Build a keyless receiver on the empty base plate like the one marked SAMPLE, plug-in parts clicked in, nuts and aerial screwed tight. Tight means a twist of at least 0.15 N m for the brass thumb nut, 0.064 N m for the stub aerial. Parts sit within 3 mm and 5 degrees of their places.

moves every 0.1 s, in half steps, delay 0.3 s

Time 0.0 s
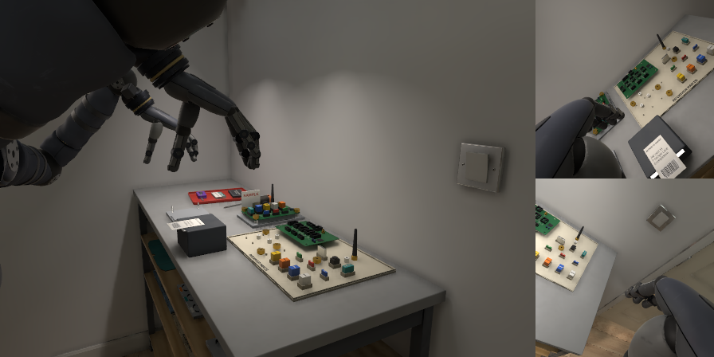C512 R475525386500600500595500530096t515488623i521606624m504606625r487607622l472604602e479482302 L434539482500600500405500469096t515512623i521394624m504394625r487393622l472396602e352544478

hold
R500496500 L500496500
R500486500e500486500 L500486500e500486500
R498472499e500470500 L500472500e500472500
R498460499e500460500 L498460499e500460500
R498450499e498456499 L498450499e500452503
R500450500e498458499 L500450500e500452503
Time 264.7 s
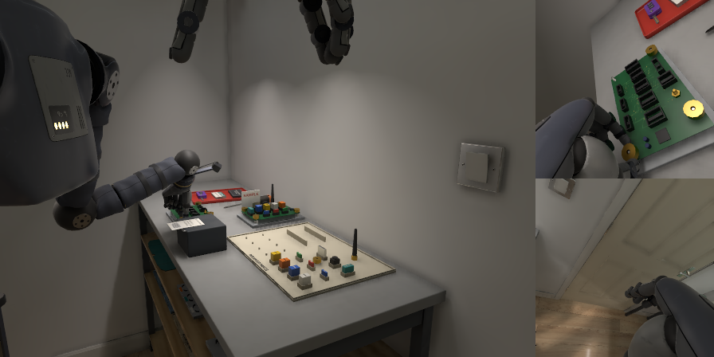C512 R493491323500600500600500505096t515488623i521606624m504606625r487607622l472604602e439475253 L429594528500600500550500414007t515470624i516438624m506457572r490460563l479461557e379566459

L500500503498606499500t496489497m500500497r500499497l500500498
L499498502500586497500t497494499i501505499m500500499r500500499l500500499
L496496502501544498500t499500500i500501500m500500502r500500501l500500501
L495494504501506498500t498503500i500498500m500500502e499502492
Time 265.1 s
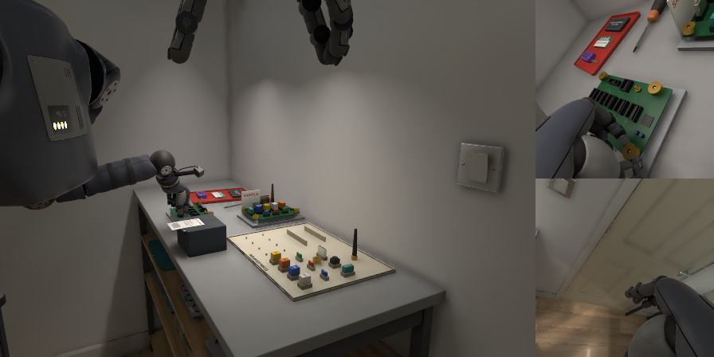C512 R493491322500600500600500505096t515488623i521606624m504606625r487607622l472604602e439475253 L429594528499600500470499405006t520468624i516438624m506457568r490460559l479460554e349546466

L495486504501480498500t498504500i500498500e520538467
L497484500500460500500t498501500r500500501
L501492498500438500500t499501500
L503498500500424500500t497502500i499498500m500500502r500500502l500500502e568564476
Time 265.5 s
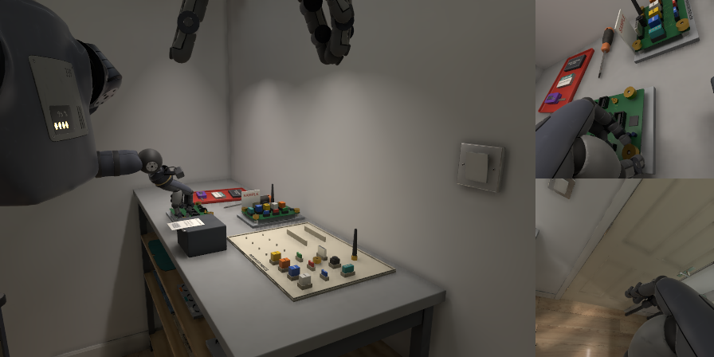C512 R493491323500600500600500505096t515488623i521606624m504606625r487607622l472604602e439475253 L429593529500600500447500415009t521471624i516437624m506457568r491460560l479460554e347544466

L503500500499420502500t496503500i499497501r499499504l500500503
L500500500499420502500i499497501m500499503
L500502500500420500500m500500502r500499503e582544504
L500506500500430500500t499501500i500499500m500500502r500500502l500500502
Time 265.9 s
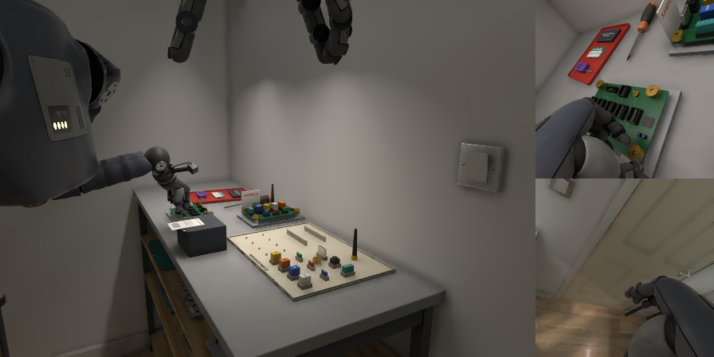C512 R493491323500600500600500505096t515488623i521606624m504606625r487607622l472604602e439475253 L428591529501600500492500400012t518473624i516435624m507457570r491460561l479460556e361557461

L500514500499446502500m500500502
L501516498499466502500t499500500m500500502
L501508498500486503500r500500501
hold
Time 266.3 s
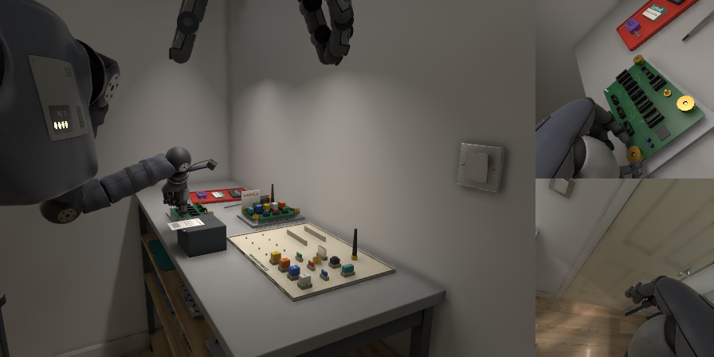C512 R493491323500600500600500505096t515488623i521606624m504606625r487607622l472604602e439475253 L428592529501600500541500409015t516474624i515432625m507457572r490459565l478460558e374564461

L499500502500500500500
Lt500493500i500506500
L500500500t500495500i500505500
Lt500495499i500504499m500500499r500500499
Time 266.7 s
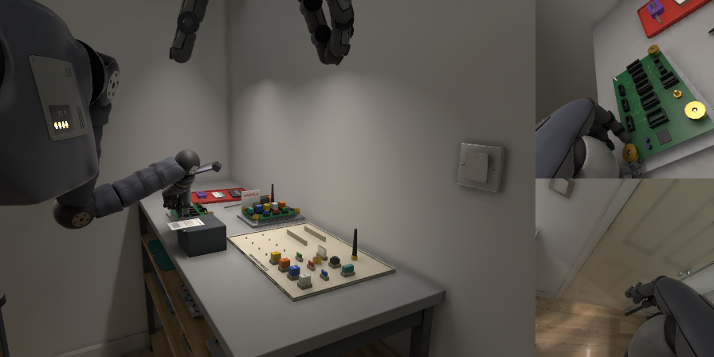C512 R493491323500600500600500505096t515488623i521606624m504606625r487607622l472604602e439475253 L429594529500600500555500417015t515475624i515432625m507457574r490459566l478460559e380566460

Lt501492498i501506498m500500497r500500497l501500498
Lt501489496i501508497
Lt501489497m500500497r500500497l501499497
L499500502500520500500t501487497i501509498m500500497r500500497e474490505
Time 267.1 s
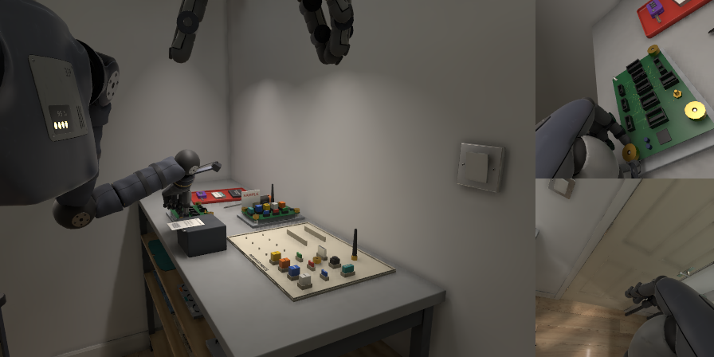C512 R493491323500600500600500505096t515488623i521606624m504606625r487607622l472604602e439475253 L429594528500600500555500417010t515472624i516437625m507457573r490459566l478460559e380566460

L500500503500560500500m500500497l501500498
L500500503500592500500m500500497r500500497l500500498e387444510
L499498502501604498500m500500497l500500498
L497500500500606497500m500500497r500499497l500500498
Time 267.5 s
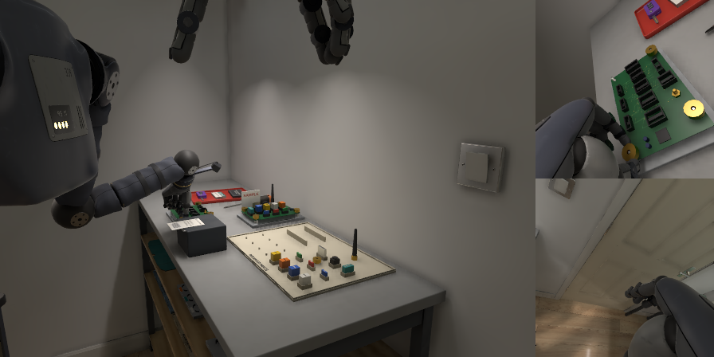C512 R493491323500600500600500505096t515488623i521606624m504606625r487607622l472604602e439475253 L429594529500600500550500413008t515471624i516438624m507456570r490459562l479460556e377566460

L499500502498606499500t496490497m500500497r500499497l500499498e396390552
L502498501501584498500
L500498500501544498500t494491497i502510497m500499498r500499498l500499498
hold
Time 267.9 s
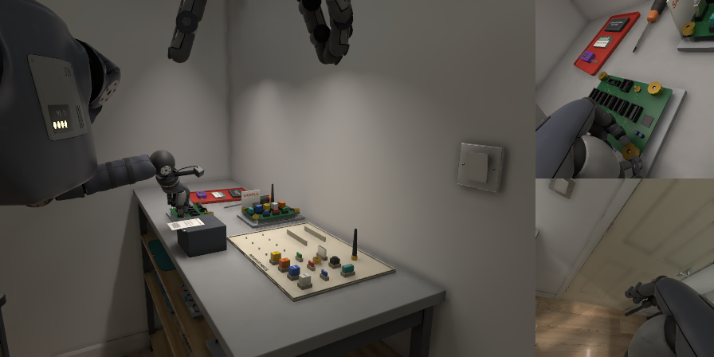C512 R493491323500600500600500505096t515488623i521606624m504606625r487607622l472604602e439475253 L429594529500600500479500402006t520469624i515438625m507456566r490459559l479460554e353551464

Lt493490497r499499499
hold
Lt496495498i501506498r500499500
L499498502t500499500i500501500r501500500e501506496
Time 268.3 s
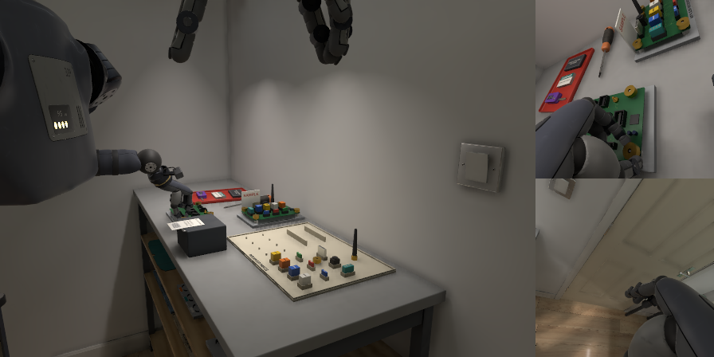C512 R493491323500600500600500505096t515488623i521606624m504606625r487607622l472604602e439475253 L429594529500600500444500417007t520469624i515438625m507455563r490458556l478458551e344538471

L499494502t501501500i500499500e503510490
L500484500t500502500i500497500e503508490
L504472498t500501500i500499500e506512489
L510460493500504500500t500502500i500498500m500500501r500501501l500500501e511520488
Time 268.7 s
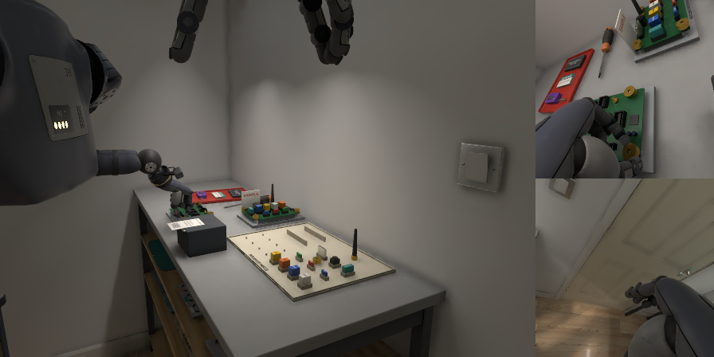C512 R493491323500600500600500505096t515488623i521606624m504606625r487607622l472604602e439475253 L429594529500600500444500417009t520470624i515437625m507455563r490458556l478458551e344539470

L528452479500508500500t498505500i500495500m500501505r500502503l500501501e513516502
L555452461498514499500t497505500m499500506r499501506l500502505
L573458450500520500500t496504500m499500506r499501505l500501503
L583468443500522500500m500500506l500501502
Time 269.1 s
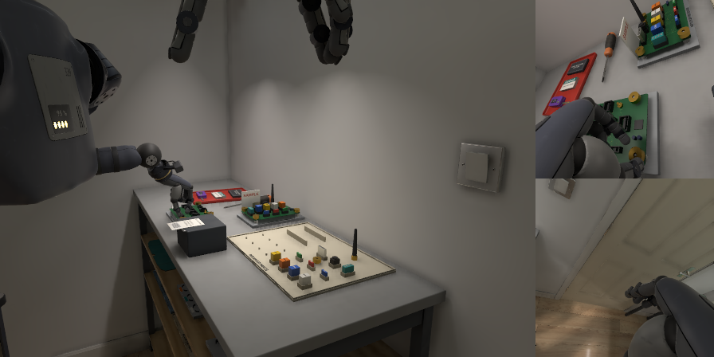C512 R493491323500600500600500505096t515488623i521606624m504606625r487607622l472604602e439475253 L430587528500600500442500419012t520472624i515435625m507455564r491458557l478458552e346542469

L586476440500522500500m500501504r500500502l501502503
L586482440500524500500t499500500m500501503r500500502
L586486440498524499500m500500502r500500502
L586490440498524499500r500500502l500500501
